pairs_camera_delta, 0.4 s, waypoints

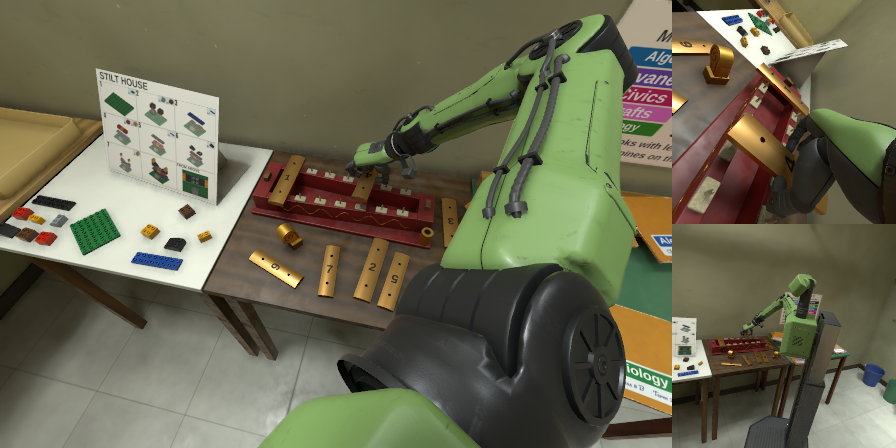R 86 -120 812, 7 43 90, -94 -28 20, 21, tips 18 22 107, 19 71 108, 6 45 63, -10 43 55. Base. Head -46 53. Camera 691, 0 -60 -80

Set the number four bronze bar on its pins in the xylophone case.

position x=+1 y=-1 z=+0 rotation rx=+0.0 ry=-0.1 rz=+0.1 grip=-15 thumb thumb_x=+1 thumb_y=+20 thumb_z=-8 index index_x=+2 index_y=-19 index_z=-9 middle middle_x=+0 middle_y=+0 middle_z=+0 ring ring_x=+0 ring_y=-1 ring_z=+1 | base forward=-16 left=-1 turn_left=+5.9
